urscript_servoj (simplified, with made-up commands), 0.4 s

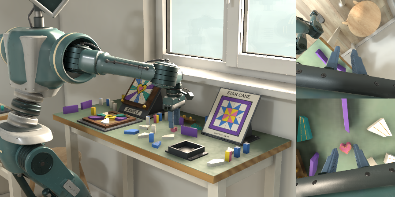R joints 74 59 -88 100 -100 80 -64, 451 -306 34, 0 -1 -100, -96 -27 1, 38. L joints 88 99 -84 130 -87 92 -22, 290 398 154, 0 -1 -100, 80 60 -1, 28. Torso joints 351. Base. Camera -763 -1481 572, 65 72 -25, 74 -68 -2
right: servoj([1.2967, 1.0364, -1.5440, 1.7498, -1.7496, 1.3981, -1.1119])
right: rq_move(168)
left: servoj([1.5305, 1.7208, -1.4706, 2.2658, -1.5198, 1.6102, -0.3754])
left: rq_move(191)
set_torso([0.351])
set_base([0.000, 0.000, 0.0000])

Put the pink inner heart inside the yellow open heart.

right: servoj([1.2791, 1.0302, -1.5504, 1.7374, -1.7628, 1.3770, -1.1142])
set_base([0.000, 0.000, 0.0001])
